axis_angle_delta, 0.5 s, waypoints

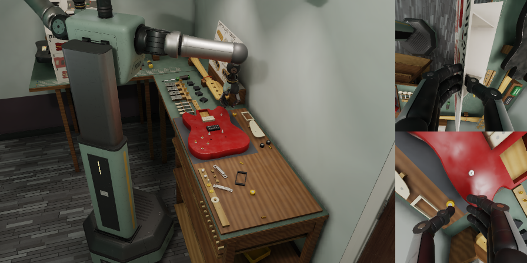R 447 -491 95, 0 2 -100, 0 100 2, 22, tips 0 -21 145, 23 19 147, 0 18 147, -23 18 147. L 433 413 402, 6 5 -100, 72 69 8, 0, tips 0 9 144, 23 -6 146, 0 -6 146, -23 -6 146. Base. Camera -1223 -852 1122, 77 25 -59, 33 -94 2

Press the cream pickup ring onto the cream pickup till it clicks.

right position: 1.3 -9.5 -3.2; rotation: -0.02 -0.01 1.00 35.0; gripper: 0.9; thumb: 0.0 0.6 -0.2; index: 0.0 -0.3 -0.1; middle: 0.0 -0.3 -0.1; ring: 0.0 -0.4 -0.2
left position: 0.0 0.0 0.1; rotation: 0.94 -0.33 0.04 0.1; thumb: 0.0 -2.1 -1.2; index: 0.0 1.5 -0.8; middle: 0.0 1.4 -0.7; ring: 0.0 1.4 -0.7
base: 0.0 0.0 0.0
